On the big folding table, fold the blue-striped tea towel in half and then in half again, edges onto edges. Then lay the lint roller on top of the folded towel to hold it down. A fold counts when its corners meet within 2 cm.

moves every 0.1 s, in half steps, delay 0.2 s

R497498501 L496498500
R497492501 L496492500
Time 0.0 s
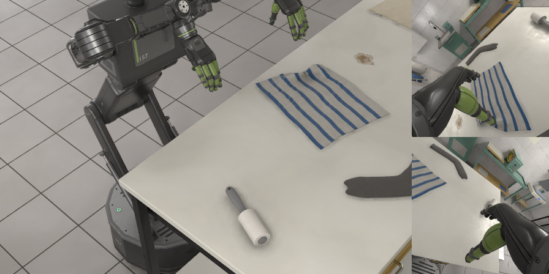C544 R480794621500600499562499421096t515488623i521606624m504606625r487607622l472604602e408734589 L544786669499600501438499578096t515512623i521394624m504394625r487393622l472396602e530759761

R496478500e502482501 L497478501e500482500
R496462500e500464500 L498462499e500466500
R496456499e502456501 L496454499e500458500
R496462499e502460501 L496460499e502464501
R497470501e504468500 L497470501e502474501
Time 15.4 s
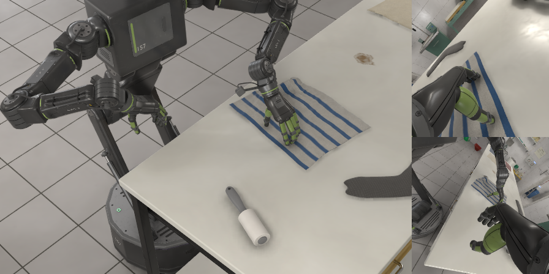C544 R434807583500600500578500562049t515515625i521579625m504579625r488580622l472582610e347781578 L535854618501600500442501581096t515510623i521396625m504394625r487395622l472397603e547790709

L453506453501494503500
L451506452501494503500
L452506450502494501500m501503500e474508431
L454506451502494501500e472506432
L454506451501494503500e468506435
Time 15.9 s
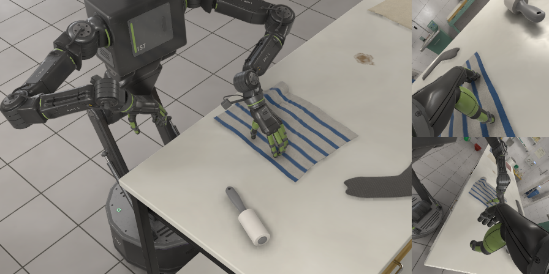C544 R434807583500600500578500562049t515515625i521579625m504579625r488580622l472582610e347781578 L523854604500600499437501578096t515508624i521396625m504395626r487395622l472397603e542794692

L451506452501494503500t502498500e465508438
L453506453502496501500e462512441
L453506453502494501500m501500501e459512444
L456506456499494502500e459510449
L463506463499496502500
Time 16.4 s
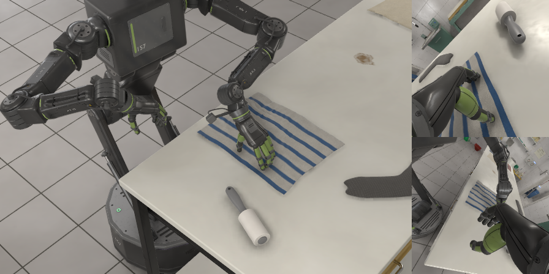C544 R434808583500600500578500562049t515515625i521579625m504579625r488580622l472582610e347781578 L512854590501600500433500574096t516507624i521396625m504397625r487395622l472397603e534795675

L472506473501498503500
L479506482501498503500
L488506493
L494506500t501500500
hold
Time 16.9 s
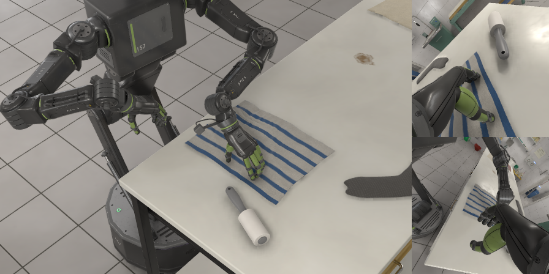C544 R434808583500600500578500562049t515515625i521579625m504579625r488580622l472582610e347781578 L503854580501600500430501571096t516507624i521396625m504395625r487395622l472397603e526796664

L497506503
hold
Lm501502501
Lt500499500
Lm501503501
hold
hold
Lt501500500
Lm501503500
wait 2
Lt501499501m500503501
hold
Lm500504501
Lt501500500m501504501
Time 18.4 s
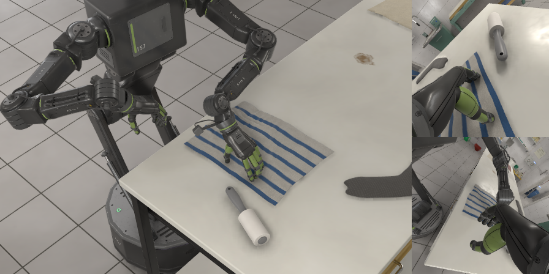C544 R434808583500600500578500562049t515515625i521579625m504579625r488580622l472582610e347781578 L503854580501600500430501571096t515507624i521396625m504395625r487395622l472397603e525796664

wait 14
Lt502500500
hold
hold
Lt501500500m501504502
hold
hold
hold
hold
Lm500504500
hold
hold
hold
hold
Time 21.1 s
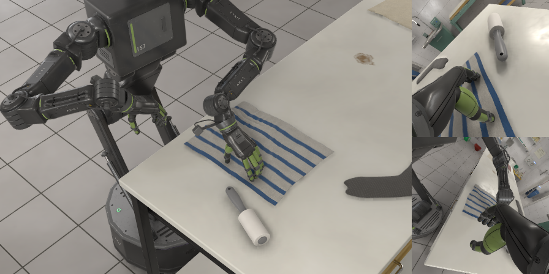C544 R434808583500600500578500562049t515515625i521579625m504579625r488580622l472582610e347781578 L503854580501600499430501571096t516507624i521396625m504396625r487395622l472397603e525796664

hold
hold
Lt500499500m501504501
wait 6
R512502513 L499490504
R526508527498500499500 L500474504
R545518546496500499500 L505454504t500503500m500501500
R559524560495498496500 L511446506500502500500t499494501i500505500m499504499r500506500l500503502
R568526570495498496500 L520454509499508497500t499484501i500512500m499510499r500512500l500507504
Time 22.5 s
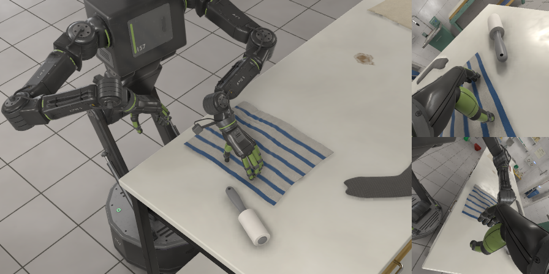C544 R437809585500600500579500562049t515514625i521579625m504579625r488580622l472582610e349782577 L503852580500600500430500571093t516506624i521396625m505399626r487395622l472397603e526795664

R571528573 L527472512500516496500t500486501i500512500m500511500r500512500l501507504e526476522
R573530574497500497500 L536484513498524493500t500489500i500512500m500512500r500512500l501508504
R574530572495498496500 L537490516498530493500i500513500m500512500r500512500l501510503
R573530574495498496500 L541494517498534493500t500495500i500506500m500505500r500511500l500511502
R573530574496498494500 L547494517496534492500t500496500i500505500m500505500r500505500
